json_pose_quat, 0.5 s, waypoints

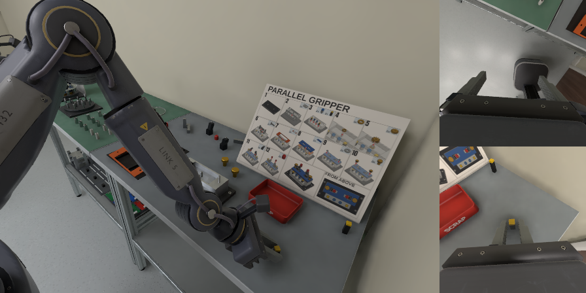R 425 -573 33, 38 -64 -67, -86 -51 0, 24. L 434 296 230, 0 0 -100, 0 -100 0, 110. Base. Camera 93 -574 494, 78 33 -53, 41 -91 4
{"right": {"position": [0.425, -0.573, 0.033], "rotation": [0.200, 0.796, -0.450, 0.352], "gripper": 0.024}, "left": {"position": [0.434, 0.296, 0.230], "rotation": [0.000, -1.000, 0.000, 0.001], "gripper": 0.110}, "base": [0.000, 0.000, 0.000]}

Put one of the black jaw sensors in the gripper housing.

{"right": {"position": [0.426, -0.571, 0.021], "rotation": [0.199, 0.797, -0.448, 0.352], "gripper": 0.000}}
